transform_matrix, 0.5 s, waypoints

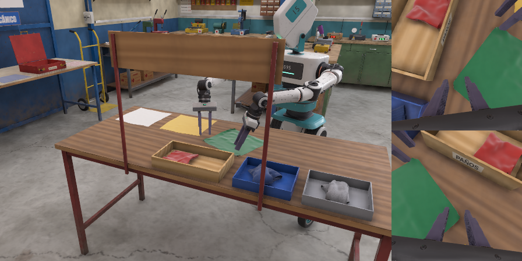R 712 -115 857, 24 29 -93, 71 -70 -4, 39. L 706 111 859, 24 -28 -93, -70 -71 3, 41. Base. Camera 1784 999 1523, -62 -68 -39, -74 67 0
right matrix: 0.664 0.709 0.238 0.712 0.649 -0.705 0.287 -0.115 0.371 -0.036 -0.928 0.857; gripper: 0.039
left matrix: 0.668 -0.704 0.242 0.706 -0.645 -0.710 -0.283 0.111 0.371 0.033 -0.928 0.859; gripper: 0.041
base: 0.000 0.000 0.000

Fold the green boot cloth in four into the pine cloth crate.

right matrix: 0.657 0.715 0.239 0.713 0.656 -0.698 0.287 -0.113 0.372 -0.032 -0.928 0.820; gripper: 0.042
left matrix: 0.674 -0.697 0.245 0.706 -0.639 -0.716 -0.281 0.112 0.371 0.033 -0.928 0.820
base: 0.000 0.000 0.001
